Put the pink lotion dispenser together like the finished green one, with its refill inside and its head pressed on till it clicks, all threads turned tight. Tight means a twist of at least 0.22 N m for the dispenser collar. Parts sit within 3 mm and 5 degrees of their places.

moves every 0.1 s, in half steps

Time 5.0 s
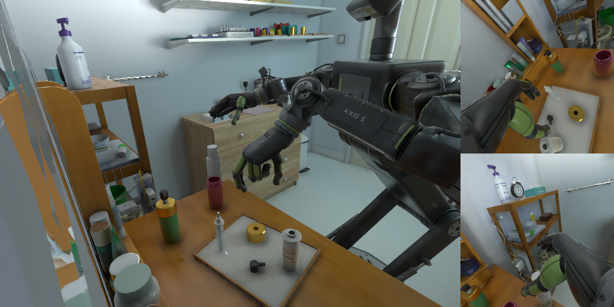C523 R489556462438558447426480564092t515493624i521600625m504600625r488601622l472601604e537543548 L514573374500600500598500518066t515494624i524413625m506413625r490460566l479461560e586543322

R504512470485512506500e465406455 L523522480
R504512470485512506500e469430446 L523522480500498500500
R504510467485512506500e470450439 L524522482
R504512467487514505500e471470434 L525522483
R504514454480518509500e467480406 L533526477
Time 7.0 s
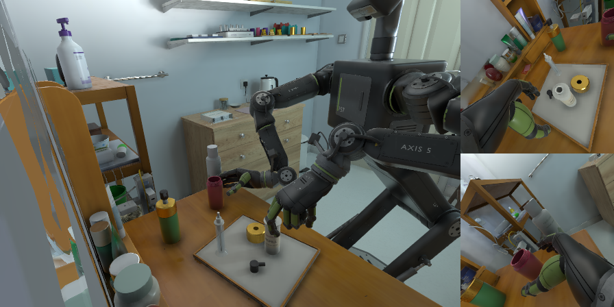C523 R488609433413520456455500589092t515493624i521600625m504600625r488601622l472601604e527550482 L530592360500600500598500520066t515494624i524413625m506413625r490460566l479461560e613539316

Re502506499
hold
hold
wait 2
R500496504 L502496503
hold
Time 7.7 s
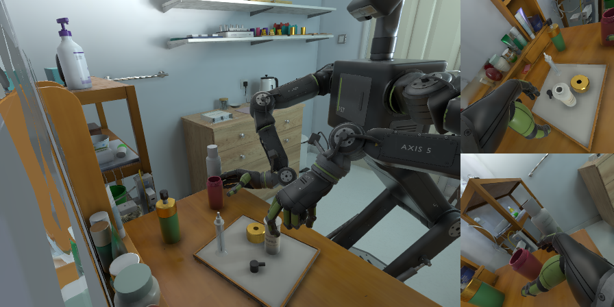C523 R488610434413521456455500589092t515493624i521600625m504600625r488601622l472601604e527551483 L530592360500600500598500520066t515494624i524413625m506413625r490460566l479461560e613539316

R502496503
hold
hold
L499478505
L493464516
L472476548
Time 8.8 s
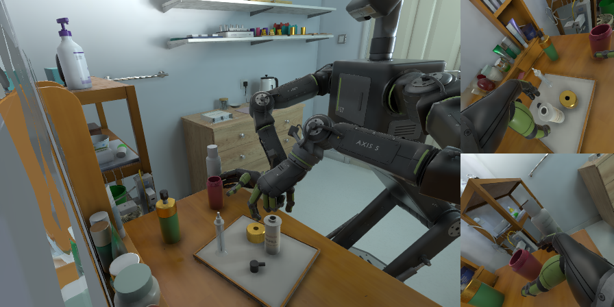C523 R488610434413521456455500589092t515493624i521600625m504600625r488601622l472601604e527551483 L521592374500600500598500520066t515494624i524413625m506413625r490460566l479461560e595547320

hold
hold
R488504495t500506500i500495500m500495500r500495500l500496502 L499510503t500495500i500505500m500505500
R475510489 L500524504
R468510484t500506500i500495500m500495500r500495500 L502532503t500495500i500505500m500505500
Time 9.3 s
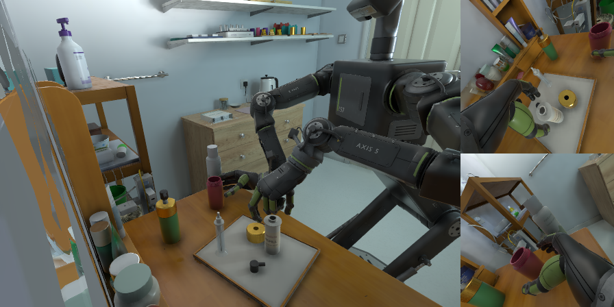C523 R485611432413521456455500589084t515498624i521596625m504597625r488597622l472598606e528552482 L521594374500600500598500520059t515490624i524416625m506416625r490460566l479461560e595548320

R463508480t500506500i500495500m500495500r500495500l501496502 L501532502t500495500i500505500m501505500
R460504479t500506500i500495500m500495500r500495500 L501524502i500505500m501505500
R461502481t500506500i500495500m500495500r500495500l500496501 L501514502t500496500i500505500m500505500
R465500483t500506500i500495500m500495500r500495500l500496501 L502506503t500496500i500505500m500505500
R471500486t500505500i500495500m500495500r500495500l500495502 Lt500496500i500505500m500505500
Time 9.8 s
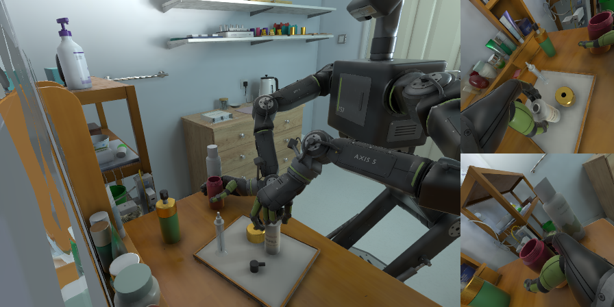C523 R475613427413521456455500589068t515506624i521589625m504589625r488589622l472592608e529554478 L521601374500600500598500520046t515484624i524424625m506424625r490460566l479461560e595550320

R483500494t500505500i500495500m500495500r500495500l500491501 Lt500496500i500505500m500505500
Rt500505500i500495500m500495500r500495500 Lt500496500i500505500m500505500
Rt500505500i500495500m500495500r500495500l500496500 Lt500496500i500505500m500505500
Rt500504500i500495500m500495500r500495500l500496500 Lt500496500i500505500m500505500
Rt500504500i500495500m500495500r500495500l500495500 Lt500501500i500505500m500500499
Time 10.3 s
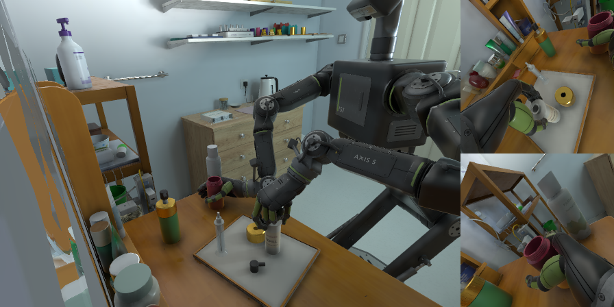C523 R472613426413521456455500589054t515513624i521581625m504582625r488582622l472583609e530554477 L521601375500600500598500520035t515480625i524430626m506430626r490460566l479461560e595551320

Rt500504500i500495500m500495500r500495500 Lt500496499i500502499m500502499
Rt500504500i500495500m500495500r500495500l500496500 Lt500487498i499504499m500506498r500500498l500499498
Rt500504500i500495500m500495500r500495500l500495500 Lt501479495i499507498m499509497r500500497l501500497
Rt500504500i500495500m500495500r500495500l500495500 Lt502479495i499509498m499510497r500500497l501500497
Rt500504500i500495500m500495500r500495500l501500500 Li499511497m499512496r500500497l501500497
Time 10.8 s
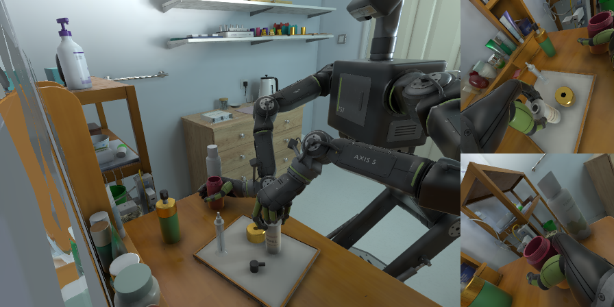C523 R472613426413521456455500589041t515518624i521574625m504574625r488575622l472575609e530554477 L521601374500600500598500520031t515478624i524432625m506430625r490460564l479461557e595550320

Rt500504500i500495500m500495500r500495500l500501500 L503496501r500500497
Rt500504500i500495500m500495500r500495500 L503480501r500500497l500500498
Rt500504500i500499500m500495500r500495500 L501460502t501481495r500500497l500500498
Rt500504500i500501500m500495500r500495500 L499436505
Rt500499500m500495500r500495500 L494418510500502500500r500499497l500499498
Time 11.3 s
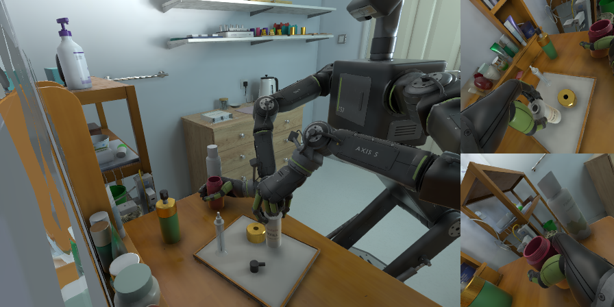C523 R472613426413521456455500589029t515524624i521569625m504566625r488566622l472576609e530554477 L521593374499600500598500520031t516478624i524432625m506431625r490460559l479461554e595548320

Rm500495500r500495500 L473426541500504500500
Rm500495500r500495500 L447448577498504501500
Rm500495500r500495500 L431464600498506501500r500499499l500499499e379510563
Rm500495500r500495500 L428468604498506501500e383500574
Rm500495500r500495500 L431468600499506503500e399496577
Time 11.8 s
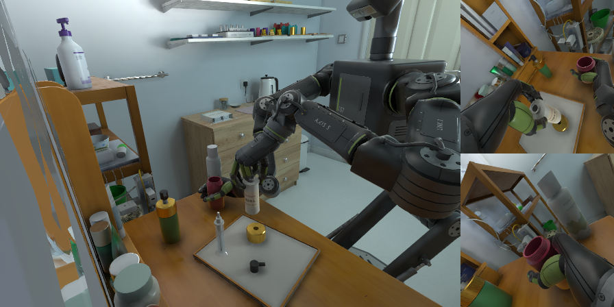C523 R472613426413521456455500589027t515522624i521570625m504558626r488559622l472576609e530554477 L507580393499600500599501516031t516478624i524432625m506431625r490459557l478459552e570548333

Rm500495500r500500499 L432468599t500481495m500511496r499499499l500499499e409494582
R503496501m500495500r500501499 L431468600499506503500e416488590
Rt500504500i500498500m500500499r500499499 L431468600499506503500e427486590
Rt501512498i500494499m500499499r500499500l500499500 L431468597500506504500e437480591
Rt501519496i500491498m500498498 L433468596500506504500e445476594
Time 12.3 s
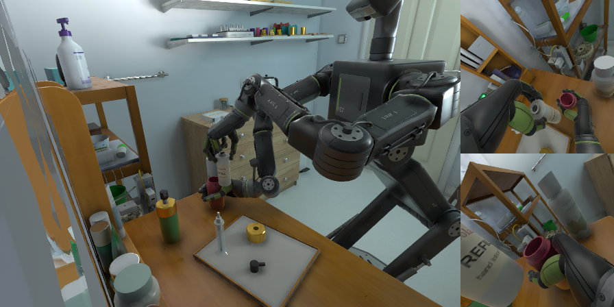C523 R472613426413521456455500589021t515524624i521568625m504554625r487559621l472576609e530554477 L488572420498600500599502511031t515478624i524433625m506431625r490458556l478458551e548545357

Rt501519495i500491497m500496498r500497499 L451484572
Rt501514496r501495498l500499500 L473504541
Rr501494498l500498500 L490510515
Rt500510498i500496500 L500504504
Rl500498500
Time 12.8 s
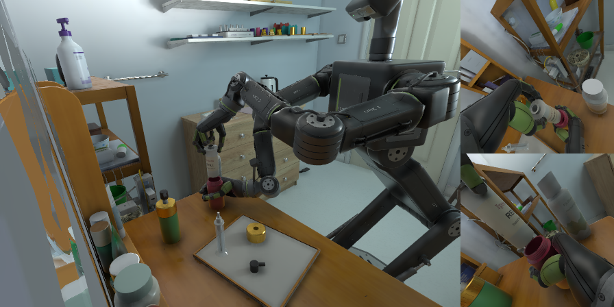C523 R472613426413521456455500589011t516531622i521563623m504551623r488557621l472574609e530554477 L480572430497600500600503509031t515478624i524433625m506431625r490458556l478458551e543543368

hold
hold
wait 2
L502496499
hold
hold
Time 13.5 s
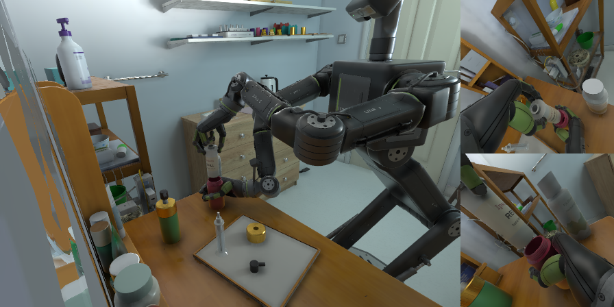C523 R472613426413521456455500589012t516530623i521564624m504551623r488557621l472574609e530554477 L480572430497600500600503509031t515478624i524433625m506431625r490458556l478458551e543543367

L503504505497500499500
L502512508t502481495i498510497r500499500
Rm500500501l501498500 L502516508497500499500
L502514503
L504514502
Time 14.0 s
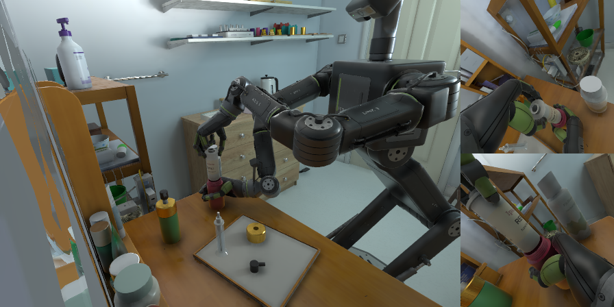C523 R472613426413521456455500589013t516530623i521564624m504551624r488557621l473573609e530554477 L480575431497600498600503509031t515478624i524433625m506431625r490457556l478458551e543545369

Rt499512497m500498499 L503514501
L503508501
hold
hold
L503520501
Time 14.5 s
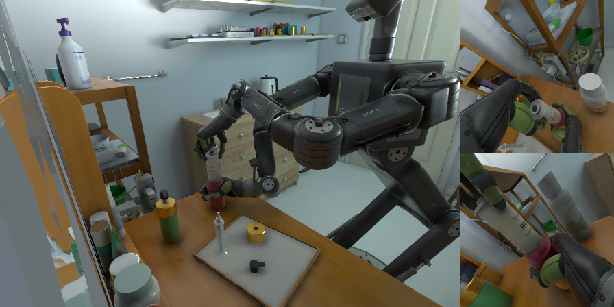C523 R472613426413521456455500589012t515530623i521564624m504551624r488557621l473573609e530554477 L480577431497600498600503509031t515478624i524433625m506431625r490457556l478458551e543546368

L503544501
L503564501
L501572502e509532499
L503560501
L503538501
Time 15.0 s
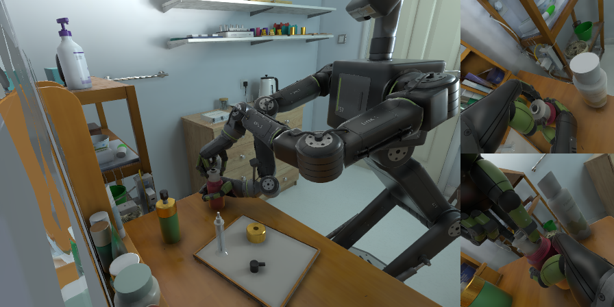C523 R472613426413521456455500589012t515530623i521564624m504551624r488557621l473573609e530554477 L480594431498600498600503509031t515478624i524433625m506431625r490457556l478458551e545554368

L503518501
hold
hold
L503504501t501490498i499505499m500506498
Rt500511498m500499499r500496498l500499500 L503506501t500501500i500501500m500501500
L503508501t500502500i500498500m500498500
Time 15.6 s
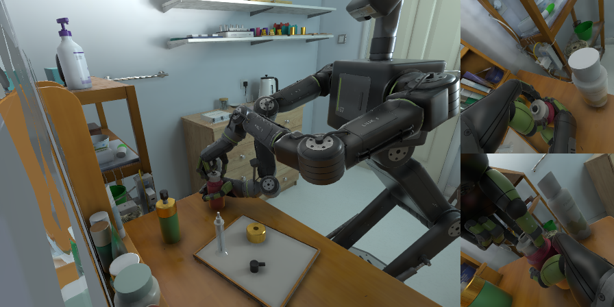C523 R472613426413521456455500589012t515529623i521563624m504550623r488557620l473573609e530554477 L480596431497600498600503509033t515480624i524432625m506432624r490457556l478458551e546555368

L503506501t500503500i500496500m500495501
L503488498t500508500i500487500m500487501r500501502l500501501
L505470485t500509500m500485501r500503503l501503503
L507464443m500488500r500502506l500501504
L513472402502498499500t500501500m500497500r500501504l501501503
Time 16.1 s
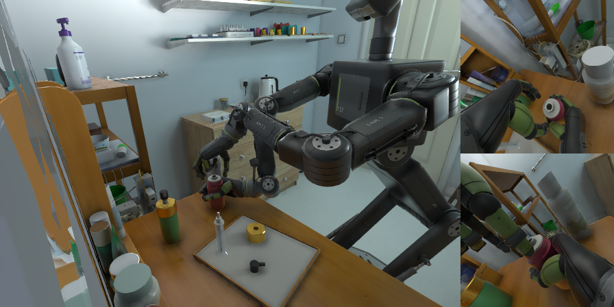C523 R472613426413521456455500589013t515529623i521563624m504550623r488556620l472573609e530554477 L481591422497600498599503510057t515490624i524420625m506416625r490460560l478460554e547554363

L516478380502496496500t500498500m500502500l501501505e545484410
L516478375501496497500r500500502e552480410
L517476377502496499500r500500502l500500504e558480416
L517478377502496499500r500500502l500500502
Rt501512497i500497499m500501500r500497499 L516478380501496497500r500500502
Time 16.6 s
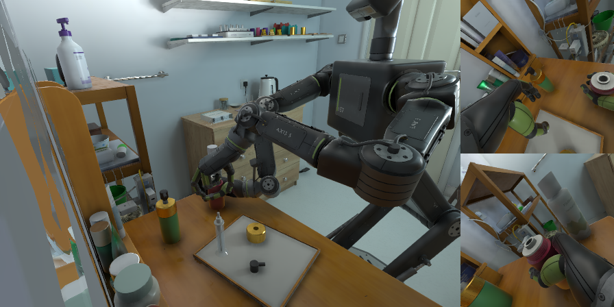C523 R472613426413521456455499589013t515529623i521563624m504550623r488556620l472573609e530554477 L485586392499600500599501513053t515488624i524419625m506419625r490460564l478461559e562549340

L516482387501496497500r500500502
L511496422r500500502
L507512459500498500500
L504512486
L501502497
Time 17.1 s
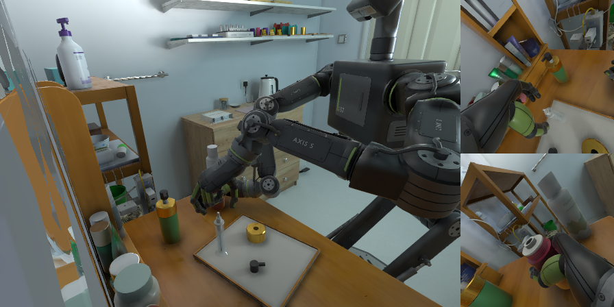C523 R472613426413521456455500589012t515530622i521564624m504551623r487557620l472573609e530554477 L487586374500600500599500515053t515488624i524419625m506419625r490460566l478461559e573548331

Rt500510498m500499500r501497499
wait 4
L503498505
hold
hold
hold
L499508503t500495500i500505500m501504500
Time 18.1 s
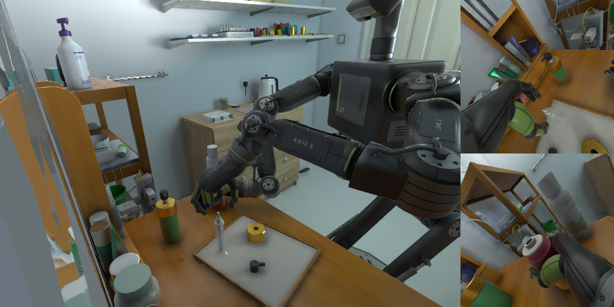C523 R472613426413521456455500589012t515530623i521564624m504551623r488557620l472573609e530554477 L488586374500600500599500515053t515488624i524419625m506419625r490460566l478461559e573548331

L500520504
L500528504t500495500i500505500m500505500
L501530502t500496500i500505500m500504500
L501524502i500505500m500504500
L501516502t500497500i500504500m500504500
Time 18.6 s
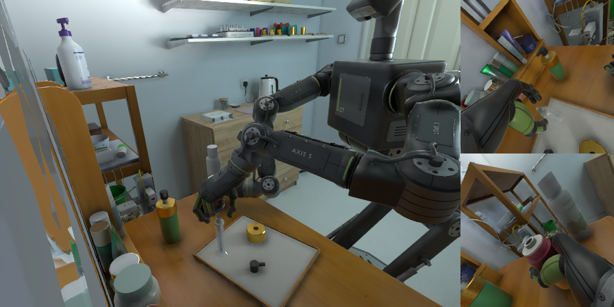C523 R472613426413521456455500589012t515530623i521564624m504551623r488557620l472573609e530554477 L487594374500600500599500515039t515481624i524427625m506426625r490460566l478461559e573552331

Lt500497500i500504500m500504500
Lt499497500i500504500m500504500
Lt499496500i500504500m500504500
L504498502i500504500m500504500
Lt500496500i500504500m500504500
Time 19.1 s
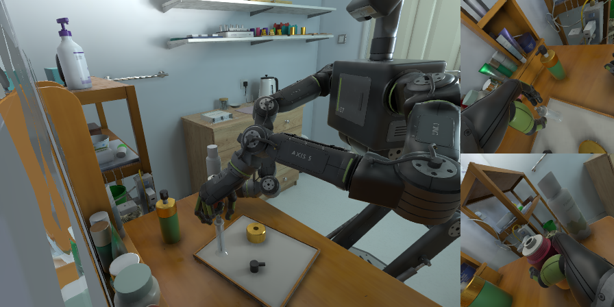C523 R472613426413521456455500589012t515530623i521564624m504551623r488557620l472573609e530554477 L487595374500600500599500515029t515476624i524433625m506432625r490460566l478461559e573552332

Lt500496500i500504500m500504500
Lt500496500i500504500m500504500
Lt500496500i500504500m500504500
L501496502t500496500i500505500m500504500
Lt500496500i500505500m500504500
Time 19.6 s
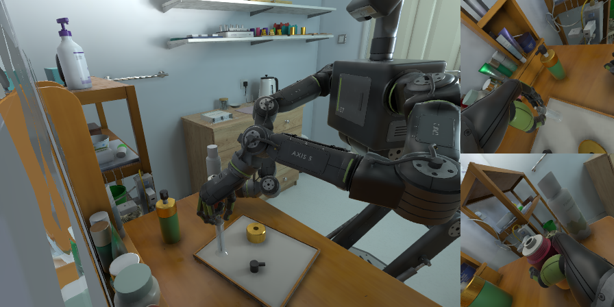C523 R472613426413521456455500589012t515530623i521564624m504551623r488557620l472573609e530554477 L487595374500600500599500515017t515471624i524440625m506438625r490460566l478461559e573552331

Lt500496500i500505500m500504500
Lt500496500i500505500m500504500
Lt500496500i500505500m500504500
Lt500501500i500501500m500505500
Lt500501500m500505500
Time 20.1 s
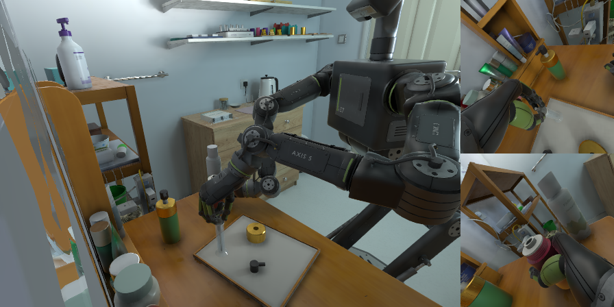C523 R472613426413521456455500589012t515530623i521564624m504551623r488557620l472573609e530554477 L487595374500600500599500515008t515468625i524445626m506444625r490460566l478461559e573552331

L501496502500498500500t500496499i499503499m500500499
L501478502t501490498i499505499m500500499r500500499l500499499
L502454503500500500500t501488497i499506498m500501498r500500497l501500497e493480500
L502424503m499503498l501499497e493462495
L502402503i498507498m499505498r500500497e487456498
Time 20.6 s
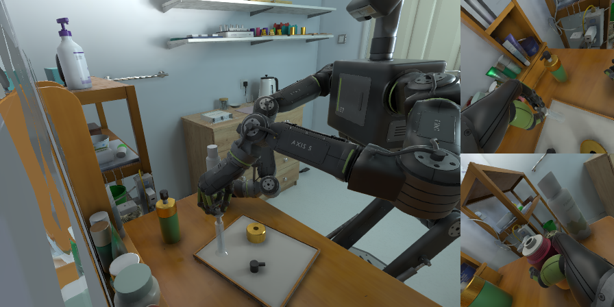C523 R472613426413521456455500589012t515530623i521564624m504551623r488557620l472573609e530554477 L487586374500600501599500516006t514466624i524446626m506444625r490460564l479461557e572548331

Rt500510498i500498500 L501392509r500500497l501499498
L499396526m500504499l500500498
L494422561499502498500i498507497r500500497l500500498
L490450596499504498500l500500498
L489472617498504501500t502490497r500499497l500499498
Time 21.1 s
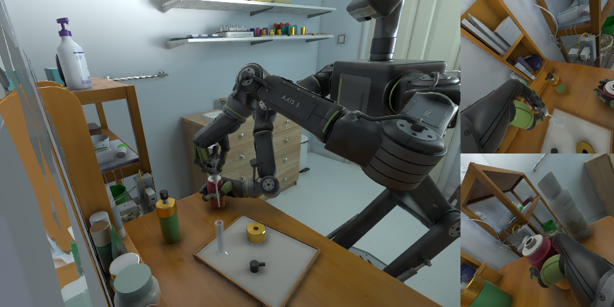C523 R472613426413521456455500589013t515530623i521564624m504551623r488557620l472573609e530554477 L486564386500600500599500514005t514466624i524446626m506445625r490460560l479460554e562539338

L488484624498504501500l500499498
L488492624500504500500e437484580
L488492624500504500500r500499498l500499498
L490490623499504503500
L491494616499504503500
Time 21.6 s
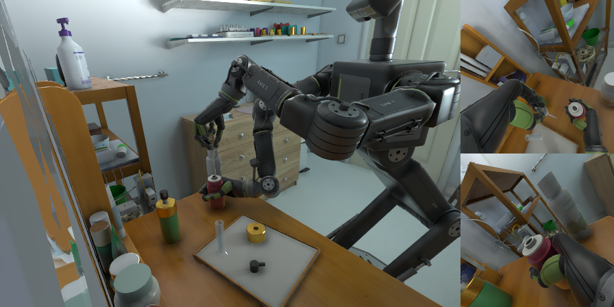C523 R472613426413521456455500589013t515530623i521564624m504551623r488557620l472573609e530554477 L482561419500600500599500511005t514466624i524446626m506445625r490458557l478458551e546536359

L494506582500504500500r500498499
L497516543
L499514514
L502504503
hold
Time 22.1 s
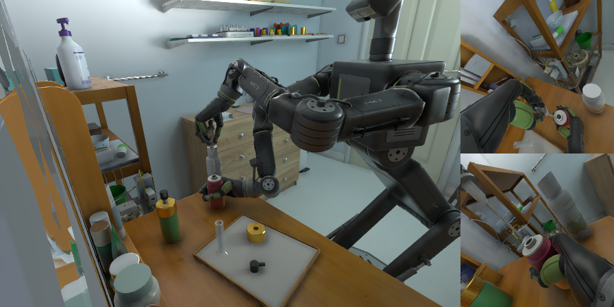C523 R472613426413521456455500589013t515530623i521564624m504551623r488557620l472573609e530554477 L481564431500600500600500509005t514466624i524446626m506445625r490457556l478458551e542536369

hold
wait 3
L502498499
hold
hold
hold
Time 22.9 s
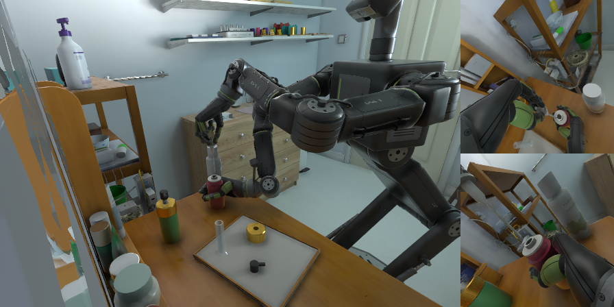C523 R472613426413521456455500589013t515530623i521564624m504551623r488557620l472573609e530554477 L481564430500600500600500509005t514466624i524446626m506445625r490457556l478458551e542537368

L503508501503500505500
L503524501507500508500
L503544501
L501560502e506530494
L502572503501500502500e508534493
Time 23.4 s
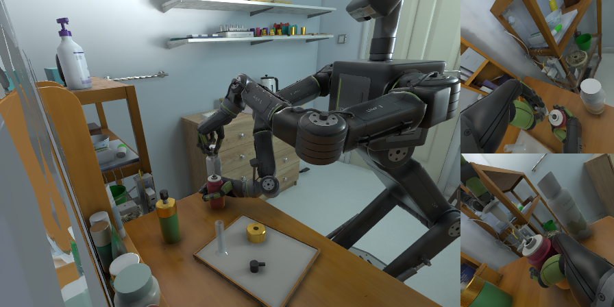C523 R472613426413521456455500589013t515530623i521564624m504551623r488557620l472573609e530554477 L481573430497600503600503509005t514466624i524446626m506445625r490457556l478458551e544542366

L504574502
L503564501
L503548501
L503538501
L503530501t503491498i499508497m500503499
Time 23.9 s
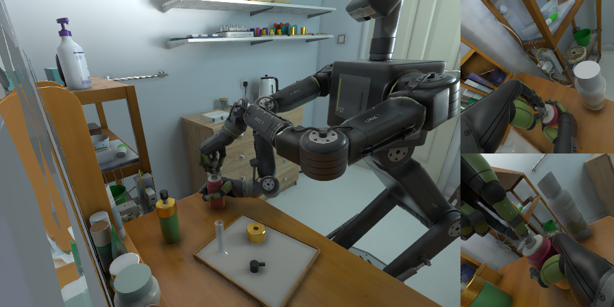C523 R472613426413521456455500589013t515530623i521564624m504551623r488557620l472573609e530554477 L481590431496600503600503509005t514466624i524446626m506445625r490457556l478458551e546551365

L501516502
L501504502
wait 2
Rt501519495i499492499m501497499 Lt501495499i498504499m500501500
Rt502524492i499489497m501496498r500496498l500498500 L503496501t500501500i499500500m500501500
L505482497t500502500i500498500m500498500
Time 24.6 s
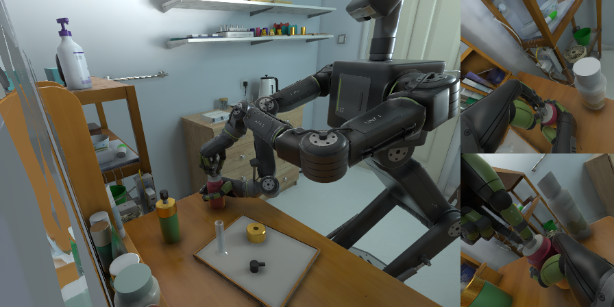C523 R472613426413521456455500589009t516532622i520562624m505549623r488556620l472573609e530554477 L481591431496600503600503509007t515467625i524445626m506445625r490457556l478458551e546552365

L513472486t500504500i501496500m500496500
Ri500493499l501497500 L533492458499500498500t500509500i501487500m500488500r500501502l500501501
Rm500499500 L556524424t500520500i501473499m500481500r500504504l501503503e544510424
L569542407498502497500t500529500i496464495m500471500r500501505l501502505e562514407
L571542406498502497500t501525499i498471498m500476500r500501503e569514412
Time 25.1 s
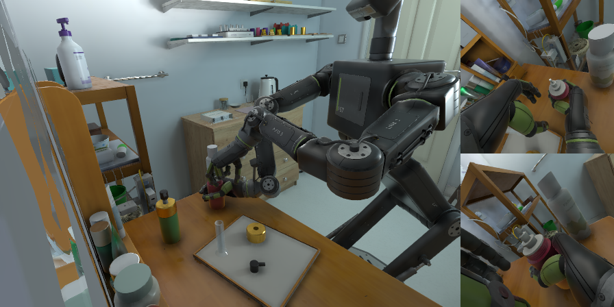C523 R472613426413521456455499589009t516532622i520563624m505550623r488556619l473573609e530554477 L493594414497600503600502508062t514492625i524411624m506419626r490459560l479461555e555553350

L569544407498502497500i498486500m500481500r499499505l500500502e578514416
L569544407498502497500i500499501l500500503e587508418
L568544410496502498500t500502500i500502501e589500426
L563542417496502498500r500500502l500500503
L544538445
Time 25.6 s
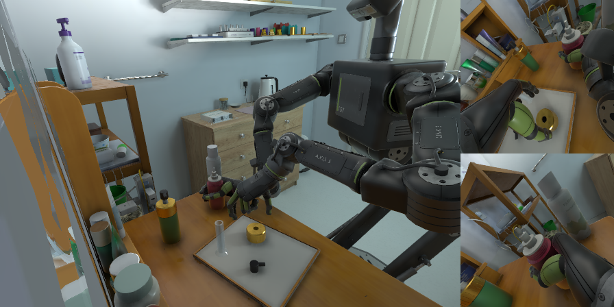C523 R472613425413521456455500589009t516532622i520563624m505550623r488556619l473573609e530554477 L510607390499600500600501507082t515502624i524404625m506405626r490459565l478461559e578554329

L523532473
L509518492r500501501l501500501
Rt500521493i500491497
L501500502
hold
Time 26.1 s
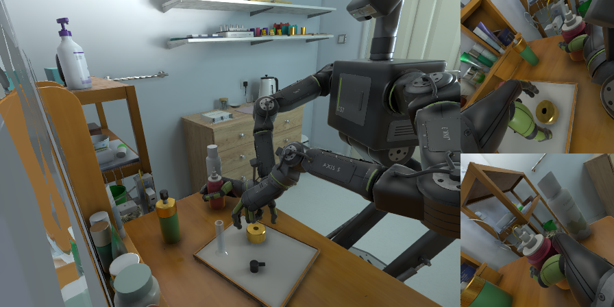C523 R472613425413521456455500589009t516532622i520561623m505550623r488556619l473573609e530554477 L512610388500600500600500507082t515502624i524405625m506405626r490460566l479461560e582555327

Ri500494499
hold
L501496502
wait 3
L500508504t500495500i500505500m500504500
L500520504
L502528503t500495500i500505500m500504500
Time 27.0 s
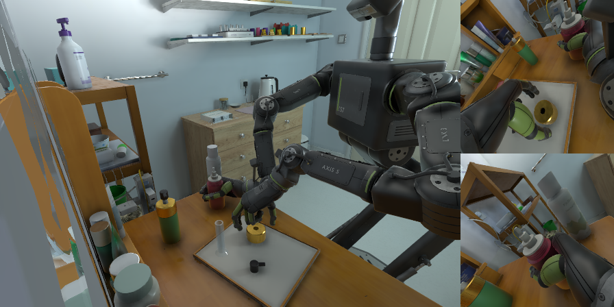C523 R472613426413521456455500589009t515532622i520562623m505550623r488556619l473573609e530554477 L512612388500600500600500507077t515499624i524407625m506407626r490460566l479461560e582556328

L501530502t500495500i500505500m500505500
L502526503t500495500i500505500m500505500
L501516502t500495500i500505500m500505500
Lt500495500i500505500m500505500
Lt500495500i500505500m500505500
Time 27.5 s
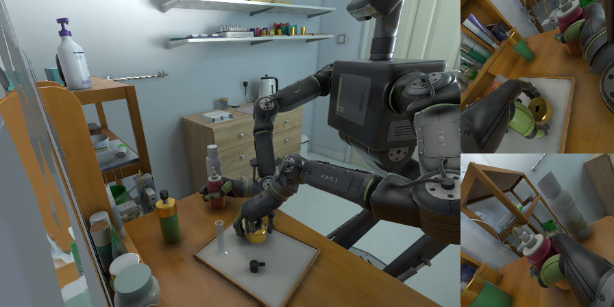C523 R472613426413521456455500589009t515532622i520562623m505550623r488556619l473573609e530554477 L512619388500600500600500507061t515491624i523416625m506415626r490460566l479461560e582559328

Lt500495500i500505500m500505500
Lt500496500i500505500m500505500
Lt500496500i500505500m500506500
Lt500501500i500505500m500506500
Lt500499500i500501500m500501499
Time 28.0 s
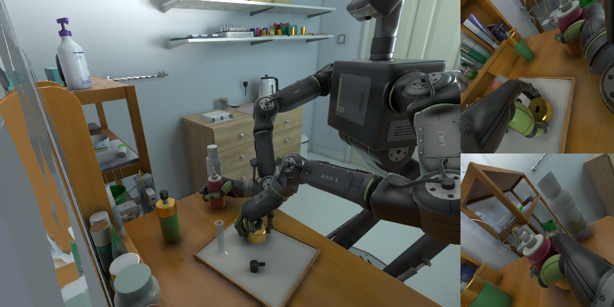C523 R472613426413521456455500589009t515532622i520562623m505550623r488556619l473573609e530554477 L512618388500600500600500507051t515487624i524422625m506422626r490460566l479461560e582559328

Lt500489499i500503500m500503499r500500499l500500499
Lt501479497i499506499m500506498r500500497l500500497
Lt502475495i499510498m500510497l501500497
L501494502t502477496i499511498m500511497r500500497
L500478504t501476496i499513498m500513497r500500497l501499497
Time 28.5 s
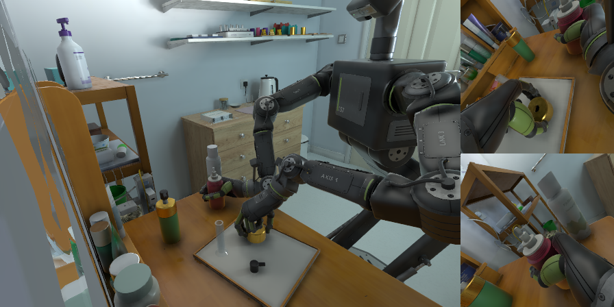C523 R472613426413521456455500589009t515532622i520562623m505550623r488556619l473573609e530554477 L512618388500600500600500507048t515485624i524422625m506422625r490460563l479461557e582559328

L494458510500498500500
L477440536500484500500r500500497l500500498
L458428563500470500500r500499497l500500498e414496554
L446422579499462498500e392492581
L444420583497460499500t502476495r500499497l500499498e393488594
